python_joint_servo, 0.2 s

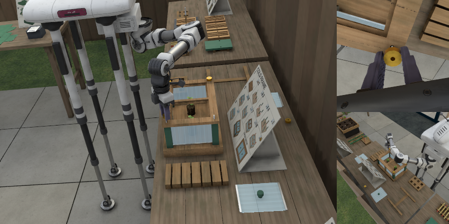R joints 32 108 91 86 73 89 -148, 370 -550 208, 0 -1 -100, 50 -87 1, 25. Torso joints 614. Base. Camera 519 -1766 1058, -9 82 -56, 99 3 -11
arm.servo_j([0.565, 1.876, 1.594, 1.506, 1.272, 1.555, -2.591])
arm.gripper.move(0.025)
torso.move(0.614)
base.move(0.000, 0.000, 0.000)

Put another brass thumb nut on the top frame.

arm.servo_j([0.564, 1.866, 1.605, 1.513, 1.282, 1.542, -2.594])
arm.gripper.move(0.000)
